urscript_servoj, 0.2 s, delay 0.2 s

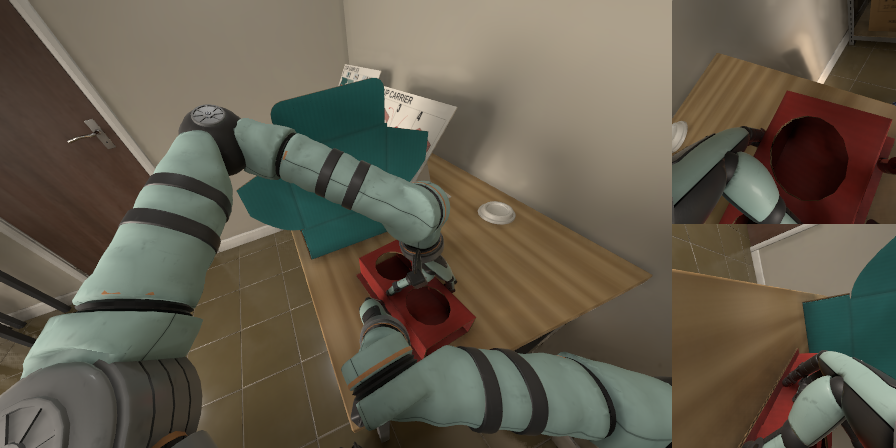R joints 84 10 -73 116 64 -126 82, 395 126 816, 47 -25 -85, 49 87 1, 50, tips 17 -6 103, 12 76 106, 6 37 62. L joints 119 59 -103 116 112 -63 47, 461 98 837, -26 31 -91, -58 71 41, 81, tips 15 20 99, 18 -97 99, 4 -100 100. Torso joints 135. Base. Head 34 29. Camera 215 52 1247, 56 49 -66, 54 -83 -16
servoj([1.4601, 0.1664, -1.2803, 2.0285, 1.1195, -2.1979, 1.4380]) # right
rq_move(97) # right
set_thumb([0.017, -0.006, 0.103]) # right
set_index([0.012, 0.076, 0.106]) # right
set_middle([0.006, 0.037, 0.062]) # right
servoj([2.0785, 1.0257, -1.8006, 2.0316, 1.9476, -1.1058, 0.8145]) # left
rq_move(0) # left
set_thumb([0.015, 0.020, 0.099]) # left
set_index([0.018, -0.097, 0.099]) # left
set_middle([0.004, -0.100, 0.100]) # left
set_torso([0.135])
set_base([0.000, 0.000, 0.0000])
set_head([0.5972, 0.4997])

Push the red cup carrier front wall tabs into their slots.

servoj([1.5995, 0.0733, -1.2348, 2.0357, 1.3725, -2.4004, 1.6596]) # right
rq_move(67) # right
set_thumb([0.013, -0.010, 0.104]) # right
set_index([0.012, 0.087, 0.104]) # right
set_middle([0.006, 0.037, 0.061]) # right
servoj([2.1878, 1.0568, -1.7509, 1.9800, 2.1395, -1.2129, 0.7685]) # left
set_thumb([0.013, 0.020, 0.099]) # left
set_index([0.018, -0.099, 0.099]) # left
set_torso([0.136])
